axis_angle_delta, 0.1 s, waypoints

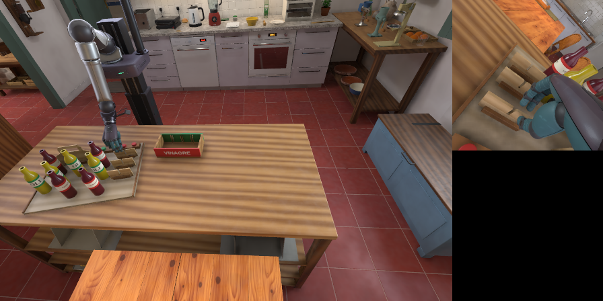R 549 142 85, 10 2 -100, 97 22 10, 16, tips 15 31 125, 23 62 125, 6 62 126, -10 40 66, -21 39 60. Base. Camera 1362 845 860, -71 -10 -69, -7 100 -7

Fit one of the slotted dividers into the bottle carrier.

position: 0.1 0.0 -1.9; rotation: -0.06 -0.04 1.00 0.1; gripper: 0.7; thumb: 0.0 0.4 0.0; index: 0.0 -0.3 0.0; middle: 0.0 -0.6 0.0; ring: 0.0 0.0 0.0; little: 0.0 0.0 0.0
base: 0.0 0.0 0.0
